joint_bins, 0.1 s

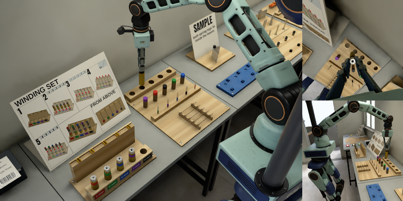R joints 4 56 25 67 -25 61 -42, 655 98 173, 1 -1 -100, 91 -42 1, 19. Torso joints 428. Base. Camera -303 677 1049, 60 -39 -70, -54 -84 1

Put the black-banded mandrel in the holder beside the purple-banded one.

125 117 126 145 132 121 147 0 128 128 128 128
